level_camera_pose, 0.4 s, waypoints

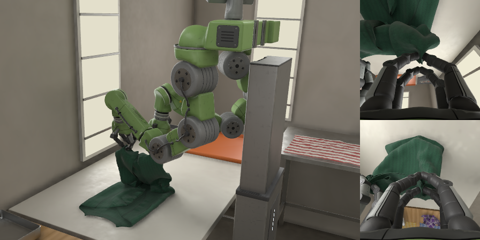R -88 573 1477, -16 99 2, 89 15 -43, 0, tips 18 -2 147, 18 7 148, -18 12 145, -18 -5 145. L -209 564 1529, 11 90 43, -92 -7 39, 1, tips 18 8 146, 18 -8 144, -18 -5 147, -18 4 147. Base. Camera 779, 1 28 96, 100 -3 0
R478643619484599502589515457000t500500500i500500500m500500500r500500500 L448641632511590543408493539001t500500500i500500500m500500500r500500500 B500500500

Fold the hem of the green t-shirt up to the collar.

R474648612484599501589515457000t500534474i500451458m500457469r500541467 L444646625512590542409494540000t500469479i500540470m500543463r500456462
